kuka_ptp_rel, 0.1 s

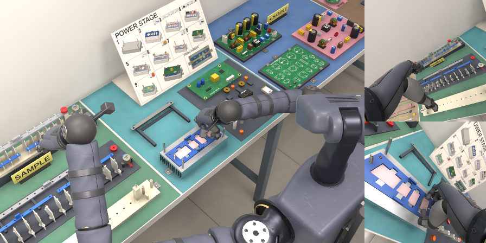R joints 62 28 -71 109 33 -97 61, 534 -93 49, -5 -18 -98, 100 5 -6, 18, tips 17 24 107, 17 69 108, 7 45 65, -10 42 57, -22 41 52. L joints 98 67 -59 93 74 -97 30, 540 421 353, 0 0 -100, -99 -17 0, 96, tips 15 12 123, 21 -106 124, 4 -106 125, -13 -107 122, -28 -104 102. Torso joints 628. Base. Camera -208 688 1333, 49 -44 -75, -65 -76 1

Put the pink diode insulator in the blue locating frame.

R: PTP_REL {A1 -0.08, A2 -0.06, A3 -0.07, A4 -0.18, A5 -0.11, A6 0.16, A7 -0.02}
R: GRIP(2.3)
